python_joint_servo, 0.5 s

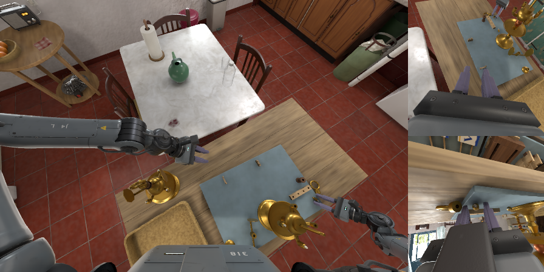R joints -4 72 -90 43 55 58 -107, 161 -623 33, 39 59 -70, -83 55 0, 35. L joints 105 40 -126 129 -18 3 -103, 340 -2 303, -6 -70 -71, -100 9 -1, 29. Torso joints 596. Base. Head 0 69. Camera 216 0 853, 36 0 -93, 0 -100 0
right.servo_j([-0.062, 1.258, -1.565, 0.748, 0.953, 1.017, -1.871])
right.gripper.move(0.035)
left.servo_j([1.834, 0.701, -2.205, 2.255, -0.320, 0.048, -1.803])
left.gripper.move(0.029)
torso.move(0.596)
base.move(0.000, 0.000, 0.000)
head.move(-0.001, 1.199)

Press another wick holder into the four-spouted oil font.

right.servo_j([-0.047, 1.288, -1.593, 0.788, 0.957, 1.000, -1.873])
right.gripper.move(0.000)
left.servo_j([1.833, 0.700, -2.205, 2.254, -0.319, 0.048, -1.803])
head.move(0.001, 1.198)
